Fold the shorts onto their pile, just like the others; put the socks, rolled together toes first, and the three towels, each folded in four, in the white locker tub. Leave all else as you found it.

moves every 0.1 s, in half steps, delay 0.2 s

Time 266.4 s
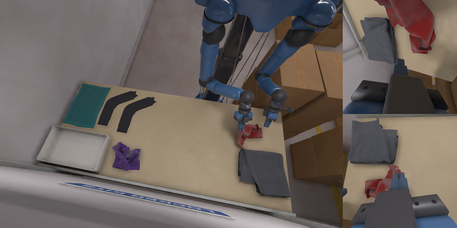C565 R610747338505582443400501494004e562735426 L653745343505590456540538583000e665735435

R431462496490510500500 L437462478487506500500
R431460493490508500500 L434462478488506501500
R430460489488506501500 L435462475488506501500
R432460485488506501500 L437462475487506500500
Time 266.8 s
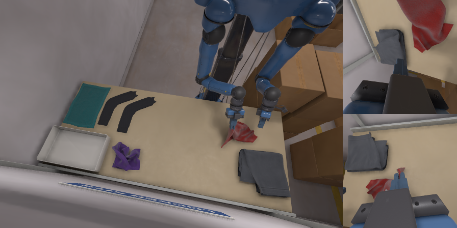C565 R594739338501578437400502501004e557735432 L638737339503585448546545577000e663735427

R432458482489508499500 L439464474487506500500
R433458479489508499500 L441462473490506500500
R437458478488506501500 L444462470490506500500
R442458474488506501500 L447462471488506501500
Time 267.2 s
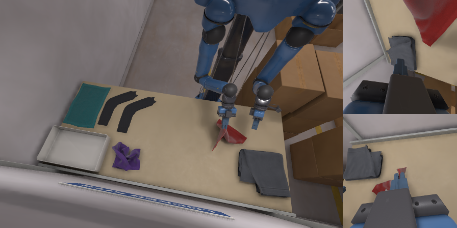C565 R579730335498572431400503506004e555735434 L624729333500580440549552570000e657735419

R448458472490506500500 L451462470488504501500
R451458473490506500500 L455460469490504500500
R455458472490504500500 L459460466490504500500
R459460471490502500500 L461462467490502500500
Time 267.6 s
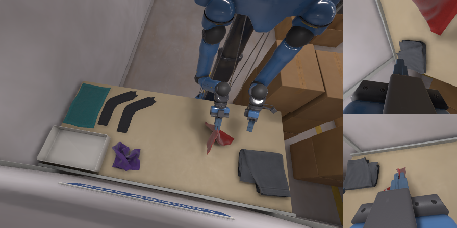C565 R565720329495566425401503510004e556735431 L612720327498575434551558564000e649732410

R463460468493502501500 L464462467490500500500
R464460467493502501500 L466462466490500500500
R467460467493502501500 L469462466490500500500
R469462466493500501500 L470462468491500502500
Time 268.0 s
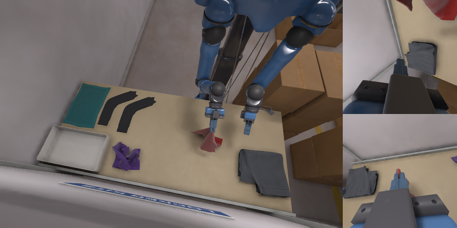C565 R556711323493561421401504511004e556735422 L603712319497570429552562558000e641729403

R470462465491500502500 L470462468491500502500
R471462467493502501500 L473464468490500500500
R474464467493502501500 L475466468493500501500
R477466467493500501500 L478468469493500501500
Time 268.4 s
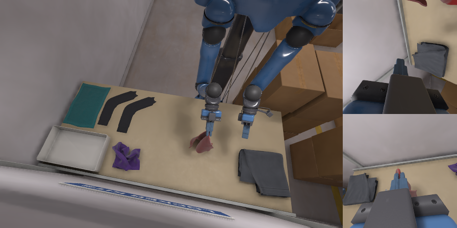C565 R549703315493557418401504511004e555733412 L596704312497565424552566554000e634724396

R480466468493500501500 L481468469493500501500
R482468471494500499500 L482470474493502501500
R489482483 L490482485
R496494495
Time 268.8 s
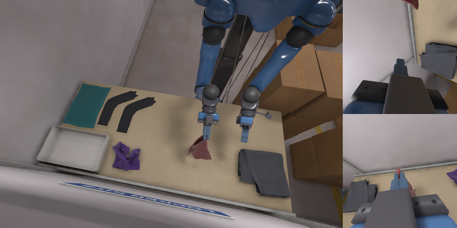C565 R543695307493552415401504511004e552730403 L591696305497560420552569550000e629720391

L501498502
hold
hold
hold
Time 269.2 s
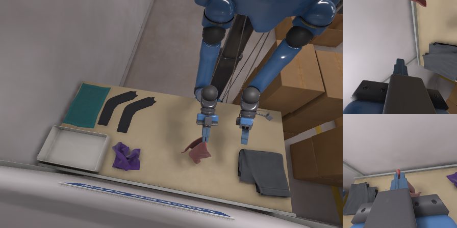C565 R542693305493551415401504511004e551729400 L589694302496559419552570549000e628719389

hold
hold
hold
hold
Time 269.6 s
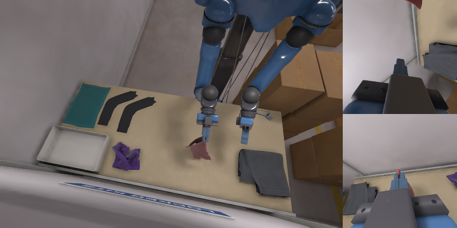C565 R542693305493551415401504511004e552729400 L589694302496559419552570549000e628719389

hold
hold
hold
hold
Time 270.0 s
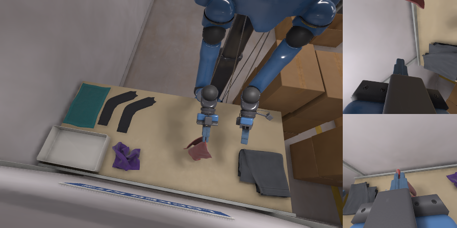C565 R542693305493551415401504511004e552729400 L589694303496559419552570549000e628719389

hold
hold
hold
B499498500
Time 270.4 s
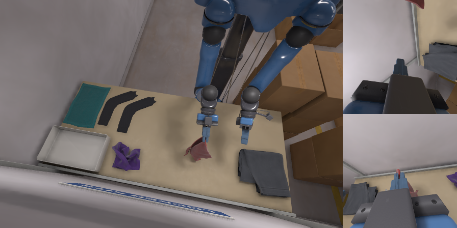C565 R542693305493551415401504511004e552729400 L589694302496559419552570549000e628719389

B495492498
B489483497
B484475495
B481469494
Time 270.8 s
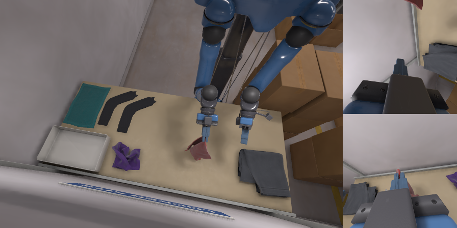C565 R541693306492552415401504511004e550729401 L588694303495559419552570549000e626719390

B478465492
B477463492
B477464493
B479467494
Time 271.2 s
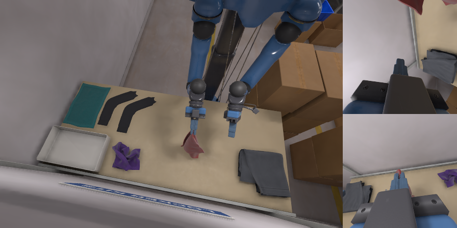C565 R525693316491551415401504513004e537729411 L572694313494559419553570548000e613719399

B481471494
B485476495
B490483496
B495492498
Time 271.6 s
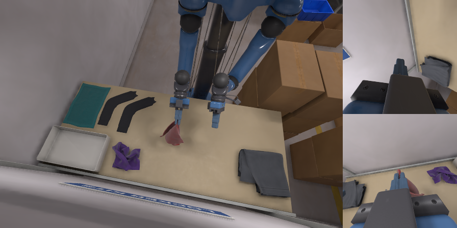C565 R507693329489551415401505515004e521729423 L554694324493559420554570546000e597719409

hold
hold
hold
hold
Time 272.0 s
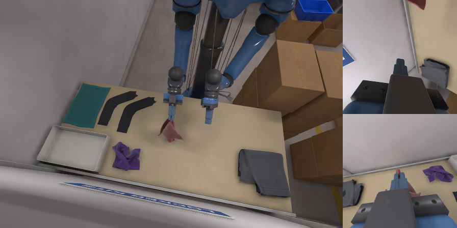C565 R501693333489551415401505516004e516729427 L548694328492559420555570546000e592719413

R495498504
hold
hold
hold
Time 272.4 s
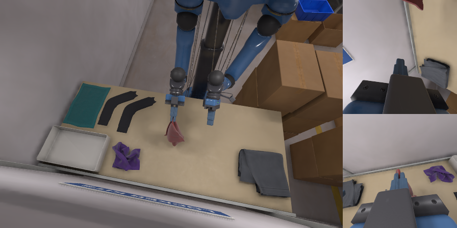C565 R503693332489551415401504516004e517729426 L550694327492559420554570546000e593719412

hold
hold
hold
hold
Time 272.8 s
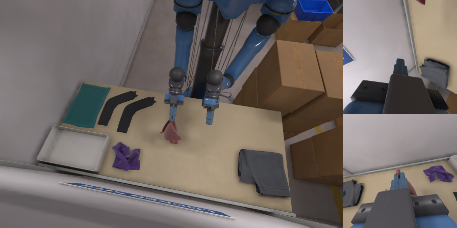C565 R502693332489551415401504516004e516729427 L549694328492559420554570546000e592719413

hold
hold
L504508502506498508510
L507518502513496513509
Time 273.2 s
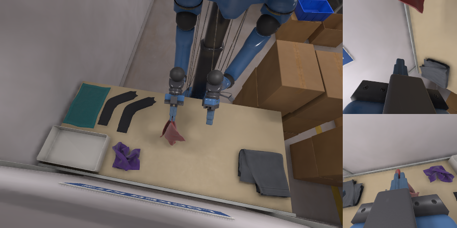C565 R502693332489551415401505516004e517729427 L549694328492559420554570546000e592719413

L505524503517496515500
L505526503518496516514
L507526505518496519500
L507528505519496521511
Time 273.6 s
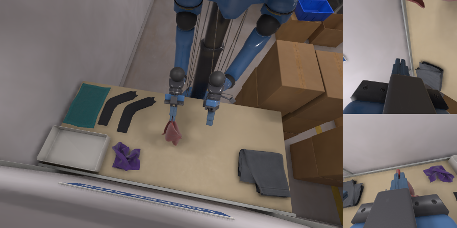C565 R502693332489551415401504516004e517729427 L550697328489565424548570553009e594719411

L508530504522496521500
L509530505523494523506
L508530507524494524500
L507532505524494524507
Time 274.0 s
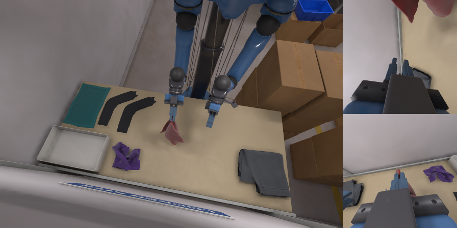C565 R502693332489551415401505516004e517729427 L552704329480573434535568565019e597720410

L507532505524494524500
L508532507524494524506
L508532507524496524500
L508532507525496526506
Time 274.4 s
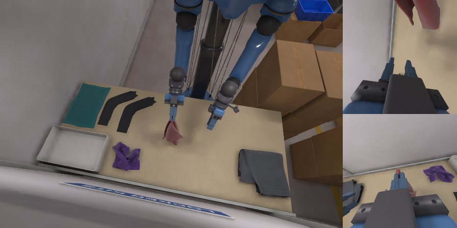C565 R502693332489551415401505516004e517729427 L553711330469579447519560578033e603721408

L508532507525494526500
L507532505524494524507
L507530505524494524500
L508528507524494524505
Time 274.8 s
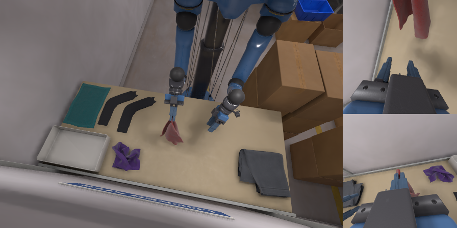C565 R502693332489551415401504516004e517729427 L555719331455581461505546589044e609723409

L507528505521494524500
L507526505520494522505
L507524505522496521500
L507522505522496521505
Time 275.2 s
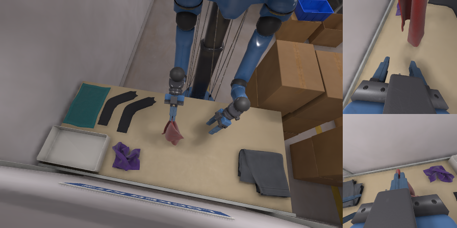C565 R502693332489551415401505516004e517729427 L557726333440576474492527596061e615725411

L505522503518496519500
L505520503516496518504
L505518503516496518500
L505516503514496515500
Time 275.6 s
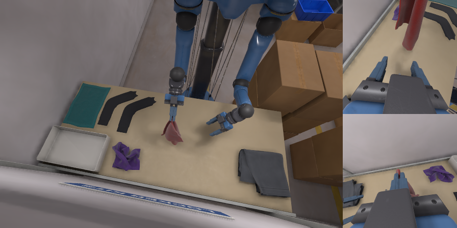C565 R502693332489551415401504516004e517729427 L558731333431570483487512598066e618726412

L503508500509498508500
L500502500
hold
hold
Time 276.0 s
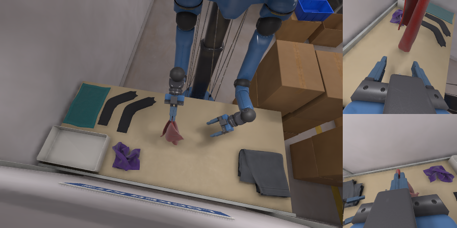C565 R502693332489551415401504516004e517729427 L559734334424564488484500599070e621727413

hold
hold
hold
L498498501
